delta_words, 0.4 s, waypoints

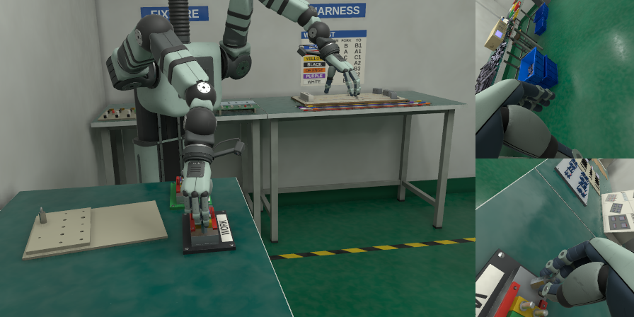R -79 357 808, 0 100 1, -7 1 -100, 1, tips 10 31 105, 20 48 106, 5 42 104, -8 34 49. L 311 180 1357, 0 100 0, -66 0 75, 81, tips 13 10 103, 18 -89 104, 3 -89 105, -11 -90 102. Base. Camera 416, -1 27 96, 100 3 0

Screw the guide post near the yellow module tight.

R right 4 tipnear 1 cw 18 close 1t507518493i497488495m500498499r500501498 L right 0 B500500500
